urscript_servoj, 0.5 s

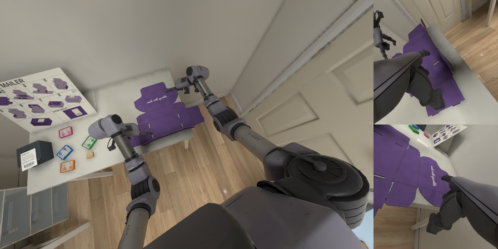R joints 38 8 54 43 -72 -65, 636 -240 830, 5 7 -100, 57 82 8, 59, tips 16 17 109, 30 143 97, 5 40 64, -11 38 59, -27 36 54. L joints 24 -10 85 16 -111 -88, 495 151 860, 3 22 -97, 13 97 22, 59, tips 16 -17 108, 30 -143 97, 5 -40 64, -11 -37 58, -27 -36 54. Torso joints 578. Base. Camera 204 -27 1583, 27 -16 -95, -52 -86 0
servoj([0.6655, 0.1330, 0.9425, 0.7505, -1.2611, -1.1304]) # right
rq_move(97) # right
set_thumb([0.016, 0.017, 0.109]) # right
set_index([0.030, 0.143, 0.097]) # right
set_middle([0.005, 0.040, 0.064]) # right
set_ring([-0.011, 0.038, 0.059]) # right
set_little([-0.027, 0.036, 0.054]) # right
servoj([0.4264, -0.1791, 1.4821, 0.2749, -1.9303, -1.5354]) # left
rq_move(97) # left
set_thumb([0.016, -0.017, 0.108]) # left
set_index([0.030, -0.143, 0.097]) # left
set_middle([0.005, -0.040, 0.064]) # left
set_ring([-0.011, -0.037, 0.058]) # left
set_little([-0.027, -0.036, 0.054]) # left
set_torso([0.578])
set_base([0.000, 0.000, 0.0000])

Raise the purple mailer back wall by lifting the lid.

servoj([0.6610, 0.1319, 0.9488, 0.7513, -1.2604, -1.1288]) # right
set_thumb([0.015, 0.018, 0.108]) # right
set_index([0.030, 0.144, 0.097]) # right
set_ring([-0.011, 0.038, 0.060]) # right
servoj([0.4259, -0.1784, 1.4825, 0.2727, -1.9325, -1.5359]) # left
rq_move(99) # left
set_index([0.031, -0.142, 0.097]) # left
set_ring([-0.011, -0.038, 0.059]) # left
set_little([-0.027, -0.037, 0.055]) # left
set_base([0.009, -0.093, 0.1442])
